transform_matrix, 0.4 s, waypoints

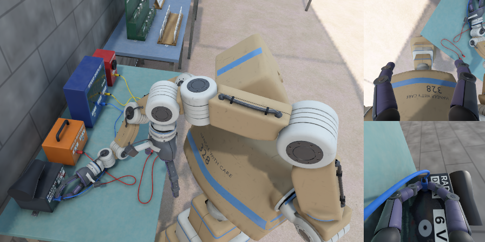R 548 -344 51, 94 33 -7, 12 -12 99, 7, tips 0 -11 145, 0 12 146. L 282 -29 452, 0 0 -100, 0 -100 0, 126, tips 0 75 146, 0 -74 147. Base. Camera 486 309 1037, -42 -57 -71, -85 53 8
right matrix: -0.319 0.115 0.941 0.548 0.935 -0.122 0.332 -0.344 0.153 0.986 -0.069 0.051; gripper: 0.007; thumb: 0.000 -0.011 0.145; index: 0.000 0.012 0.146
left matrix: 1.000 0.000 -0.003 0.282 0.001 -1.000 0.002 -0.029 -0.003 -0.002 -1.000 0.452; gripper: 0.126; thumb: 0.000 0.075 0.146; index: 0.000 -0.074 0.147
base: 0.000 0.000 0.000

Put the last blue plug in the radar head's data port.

right matrix: -0.322 0.119 0.939 0.548 0.932 -0.132 0.336 -0.344 0.164 0.984 -0.068 0.051; gripper: 0.022; thumb: 0.000 -0.020 0.146; index: 0.000 0.019 0.147
left matrix: 1.000 0.001 -0.002 0.282 0.001 -1.000 0.001 -0.029 -0.002 -0.001 -1.000 0.452
base: 0.000 0.001 0.001
